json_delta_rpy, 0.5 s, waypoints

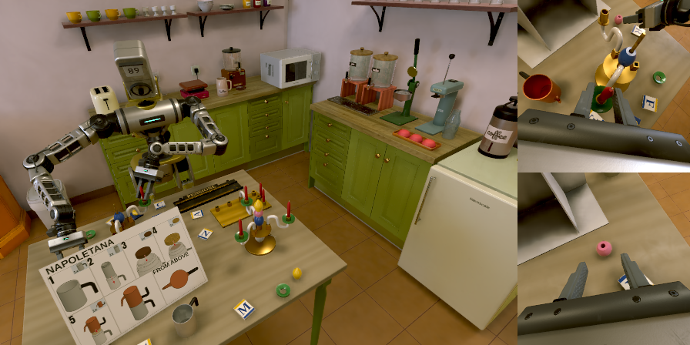R 571 -448 69, 73 -5 -69, -7 -100 0, 56. L 420 -153 174, 43 -53 -73, -77 -63 0, 30. Base. Camera 1516 -182 914, -74 39 -55, 49 87 -3

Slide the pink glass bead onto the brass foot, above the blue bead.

{"right": {"position": {"x": 18.7, "y": -1.7, "z": -16.2}, "rotation": {"roll": 0.0, "pitch": 0.0, "yaw": 0.1}}, "left": {"position": {"x": -13.8, "y": 19.2, "z": 29.3}, "rotation": {"roll": 0.0, "pitch": -0.1, "yaw": 0.4}}, "base": {"forward": -0.1, "left": 0.0, "turn_left": 0.0}}
